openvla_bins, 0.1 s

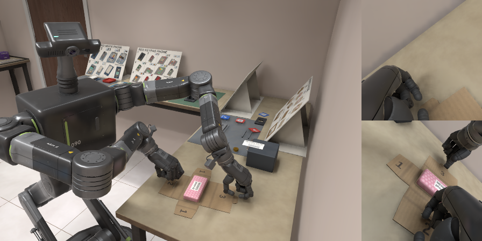R -41 226 985, 6 91 41, 95 7 -29, 12, tips 17 28 106, 18 66 108, 6 43 74, -10 40 66, -22 39 60. L 194 268 896, -4 90 44, -92 -20 33, 6, tips 17 -31 105, 18 -61 106, 6 -43 72, -10 -40 65, -22 -39 59. Base. Camera 633, 0 -90 -43

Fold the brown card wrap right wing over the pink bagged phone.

128 130 129 128 128 128 31 128 128 128 128 128 128 128 128 128 128 128 128 128 128 128 128 130 129 128 128 128 31 128 128 128 128 128 128 128 128 128 128 128 128 128 128 128 128 128 128
